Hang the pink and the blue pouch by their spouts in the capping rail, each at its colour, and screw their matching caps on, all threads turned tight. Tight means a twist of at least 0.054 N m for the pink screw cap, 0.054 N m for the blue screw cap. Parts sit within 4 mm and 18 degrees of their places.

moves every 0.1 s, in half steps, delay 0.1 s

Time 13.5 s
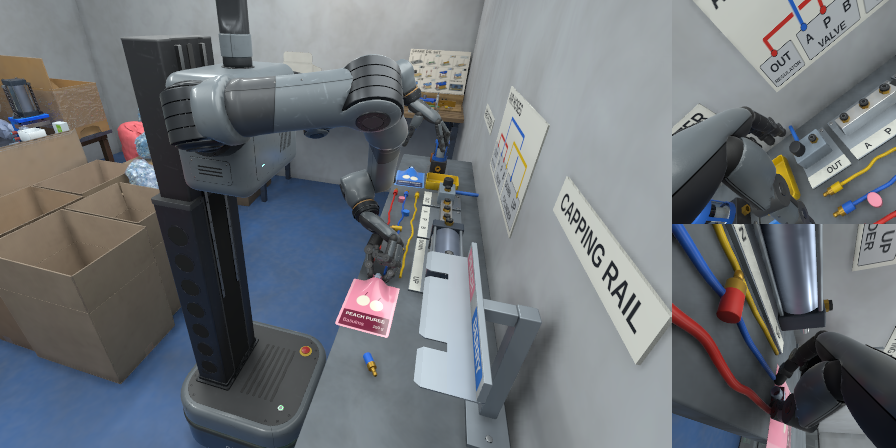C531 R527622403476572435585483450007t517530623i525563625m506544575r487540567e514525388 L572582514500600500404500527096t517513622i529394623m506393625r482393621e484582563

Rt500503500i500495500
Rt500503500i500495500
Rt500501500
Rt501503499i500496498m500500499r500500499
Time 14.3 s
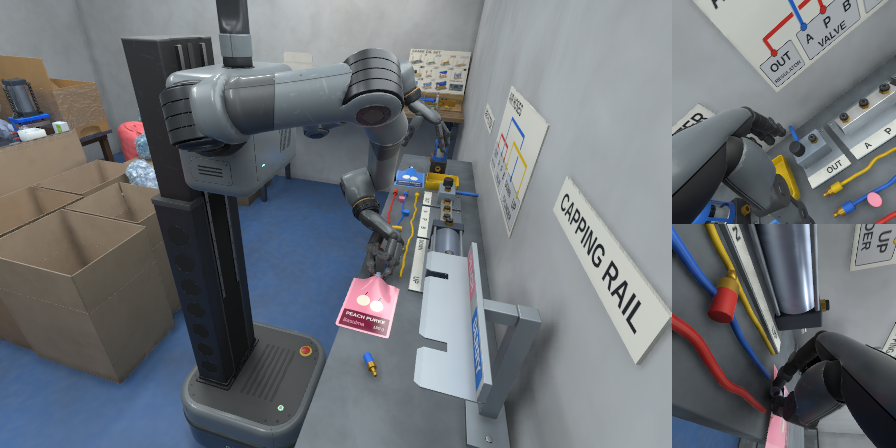C531 R527620402476572435585483450000t516534623i524557624m506544572r487540564e513523389 L572582514500600500404500527096t517513622i529394623m506393625r482393621e484582563

R499422483500522500500t502504499i500496499m500500497r500500497e476426491
R499410468507532496500m500500497r500500497e465420464
R499406456517540493500t502506499i499494498m500500497r500500497
R500412446525544485500t502507498i499492497m500500497
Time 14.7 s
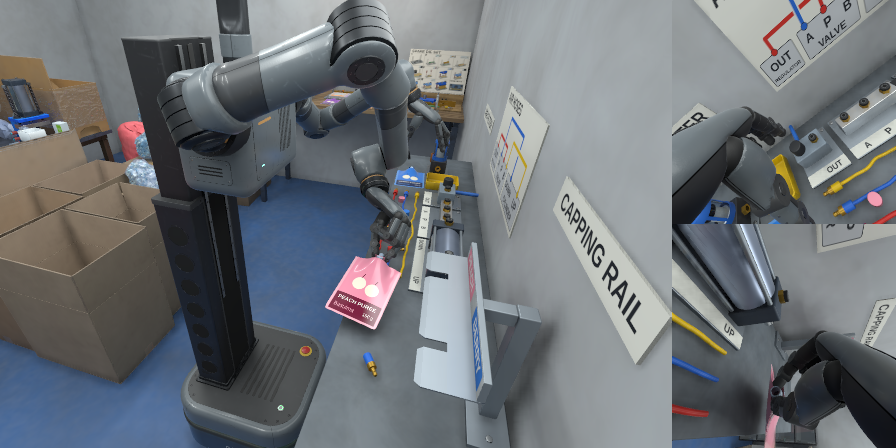C531 R527603398466575443574483434001t516534623i524558625m506544569r487540561e508508386 L572583514500600500404500527096t517513622i529394623m506393625r482393621e484582563

R497426439530546478500t502508498i499491497m500500497r500501498
R494438438531546472500t502509497i499490496m500500497
R492446437530546469500t502511497i499489496r500501498
R492454441527546464500m500501498r500501499
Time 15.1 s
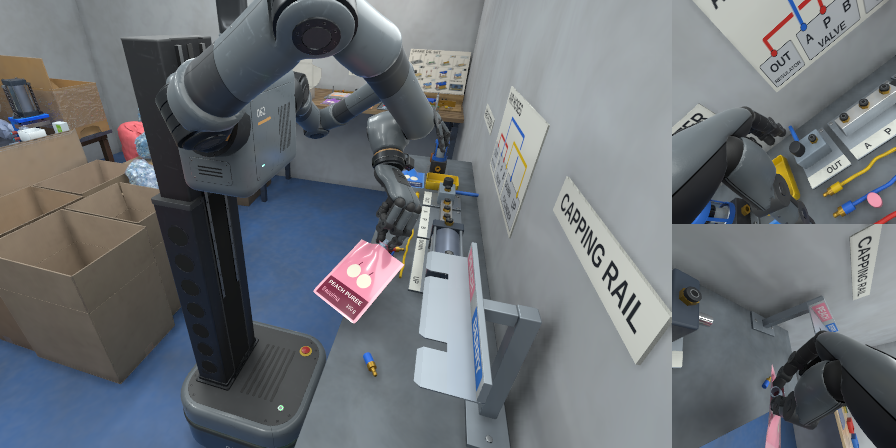C531 R526587385469593478541492409000t516534623i524557624m506544565r487541558e488495358 L572582514500600500404500527096t517513622i529394623m506393625r482393621e484582563

R491462441524546461500t502509498i499491497r500501499
R490468443521544458500t503505499i500495498r500501499
R489472445519542456500t503503499m500500501r500501500
R488476448516542453500m500499502r500500501
